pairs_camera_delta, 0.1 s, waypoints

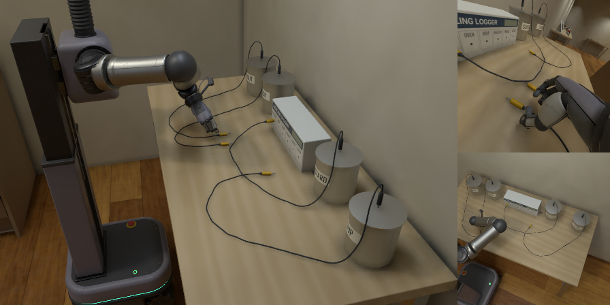R -42 -81 1494, 47 67 58, 23 54 -81, 13, tips 14 21 90, 14 58 91, 5 36 62, -9 34 56. Base. Camera 795, -2 -83 -56

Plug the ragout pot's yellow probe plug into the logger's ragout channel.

position x=+9 y=+11 z=+7 grip=+1 thumb thumb_x=+0 thumb_y=-1 thumb_z=+0 index index_x=+0 index_y=+0 index_z=+0 middle middle_x=+0 middle_y=+0 middle_z=+0 ring ring_x=+0 ring_y=+0 ring_z=+0 | base forward=+0 left=+0 turn_left=+0.0
